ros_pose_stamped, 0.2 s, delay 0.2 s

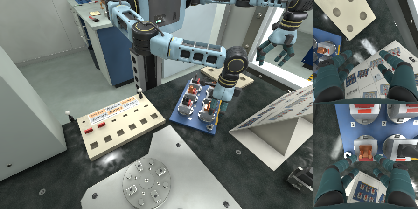R 601 -96 82, 0 -1 -100, -51 86 -1, 37, tips 19 -27 131, 19 27 131, -19 25 131, -19 -25 131. L 600 201 200, 0 0 -100, 66 75 0, 60, tips 19 38 131, 19 -38 131, -19 -38 131, -19 38 131. Base. Camera 819 -531 548, -59 39 -71, 57 82 -2
right_pose: {position: {x: 0.6015, y: -0.0956, z: 0.0821}, orientation: {x: 0.263, y: -0.965, z: 0.005, w: 0.001}}
right_gripper: {position: 0.0369}
right_thumb: {thumb_x: 0.0185, thumb_y: -0.0266, thumb_z: 0.1309}
right_index: {index_x: 0.0186, index_y: 0.0265, index_z: 0.1314}
right_middle: {middle_x: -0.0186, middle_y: 0.0255, middle_z: 0.1310}
right_ring: {ring_x: -0.0186, ring_y: -0.0254, ring_z: 0.1309}
left_pose: {position: {x: 0.6002, y: 0.2013, z: 0.1999}, orientation: {x: 0.352, y: 0.936, z: 0.002, w: 0.000}}
left_gripper: {position: 0.0599}
left_thumb: {thumb_x: 0.0186, thumb_y: 0.0379, thumb_z: 0.1305}
left_index: {index_x: 0.0186, index_y: -0.0381, index_z: 0.1308}
left_middle: {middle_x: -0.0186, middle_y: -0.0383, middle_z: 0.1309}
left_ring: {ring_x: -0.0186, ring_y: 0.0381, ring_z: 0.1308}
base: {forward: 0.0000, left: 0.0000, turn_left: 0.000}

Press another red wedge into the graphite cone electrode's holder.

right_pose: {position: {x: 0.5864, y: -0.1229, z: 0.1440}, orientation: {x: 0.244, y: -0.970, z: 0.003, w: 0.001}}
right_gripper: {position: 0.0366}
right_thumb: {thumb_x: 0.0185, thumb_y: -0.0265, thumb_z: 0.1309}
right_index: {index_x: 0.0186, index_y: 0.0262, index_z: 0.1313}
right_middle: {middle_x: -0.0186, middle_y: 0.0259, middle_z: 0.1311}
right_ring: {ring_x: -0.0186, ring_y: -0.0259, ring_z: 0.1310}
left_pose: {position: {x: 0.6002, y: 0.2016, z: 0.1999}, orientation: {x: 0.351, y: 0.936, z: 0.002, w: 0.000}}
left_gripper: {position: 0.0594}
left_thumb: {thumb_x: 0.0186, thumb_y: 0.0382, thumb_z: 0.1305}
left_index: {index_x: 0.0186, index_y: -0.0382, index_z: 0.1308}
left_middle: {middle_x: -0.0186, middle_y: -0.0393, middle_z: 0.1309}
left_ring: {ring_x: -0.0186, ring_y: 0.0383, ring_z: 0.1308}
base: {forward: 0.0000, left: 0.0001, turn_left: 0.000}
